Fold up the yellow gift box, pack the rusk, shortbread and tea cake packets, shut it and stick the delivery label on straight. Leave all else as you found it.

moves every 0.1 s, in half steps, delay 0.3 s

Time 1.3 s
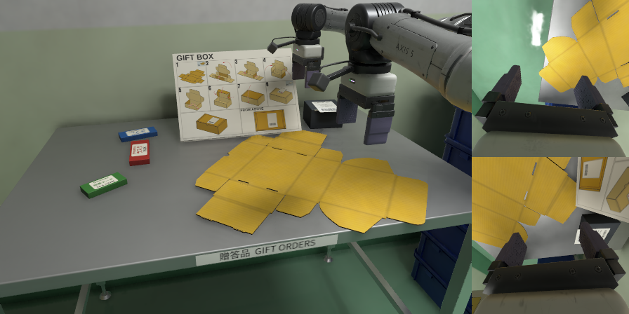C526 R554562510500600500481500598094e620528557 L559557401500600500481500598094e583523324

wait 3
Re501494502 Le500498500
Re503488500 Le500496500
R500502500e503484500 L500502500e500494500
Re503484500 Le500494497
Re503482500 Le500492497
Re503478500 Le502490499
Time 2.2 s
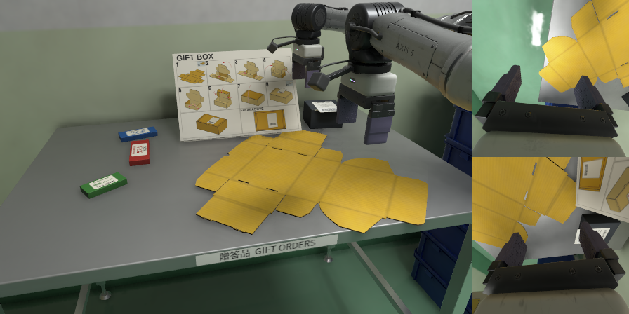C526 R554562510500600500481500598094e620527557 L559557401500600500481500598094e583523324

Re503476500 Le502488499
Re503474500 Le502488499
Re501472502 Le502488499
Re501470502 Le502486499
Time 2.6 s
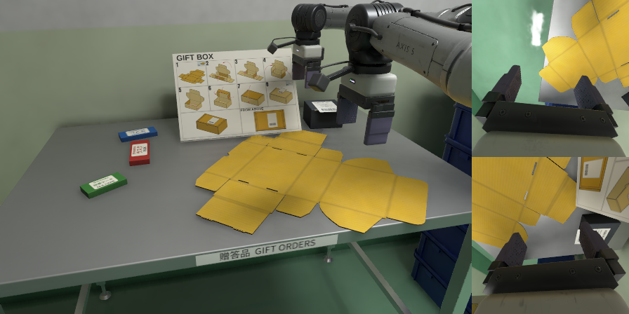C526 R554562510500600500481500598094e621523557 L559557401500600500481500598094e583521323

Re500468500 Le502484499
Re500466500 Le502482499
Re500464500 Le502482499
Re499464498 Le502484499
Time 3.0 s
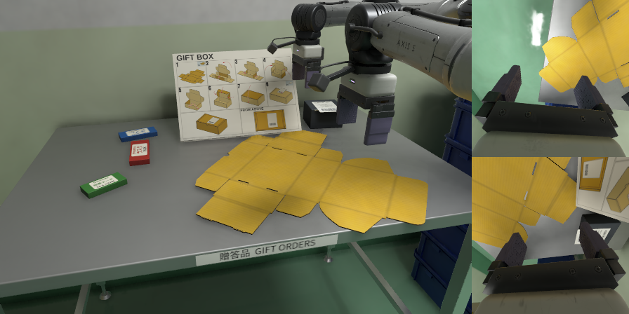C526 R554562510500600500481500598094e621517557 L559557401500600500481500598094e583518323

Re497464500 Le503482500
Re496464498 Le503482500
Re496464498 Le503480500
Re496466498 Le503480500
